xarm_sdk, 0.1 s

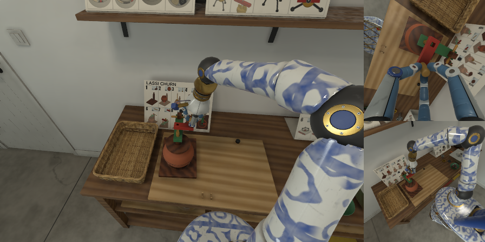R 506 165 337, 15 19 -97, 99 -5 14, 14, tips 0 -14 147, 13 8 147, -14 7 148. Base. Camera 20 159 826, 70 7 -71, 9 -100 0
arm.set_servo_cartesian([505.6, 164.9, 336.7, 171.9, -11.1, 88.7])
arm.set_gripper_position(86)
arm.move_thumb(0.0, -14.3, 146.7)
arm.move_index(12.7, 8.0, 146.8)
arm.move_middle(-14.4, 7.4, 147.8)
base.move(0.0, 0.0, 0.0)

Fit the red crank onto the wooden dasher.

arm.set_servo_cartesian([505.7, 165.0, 325.5, 172.0, -11.1, 88.7])
arm.set_gripper_position(1)
arm.move_thumb(0.0, -4.9, 142.1)
arm.move_index(-0.7, 2.2, 139.6)
arm.move_middle(1.3, -1.0, 138.9)
base.move(-0.1, 0.0, 0.0)
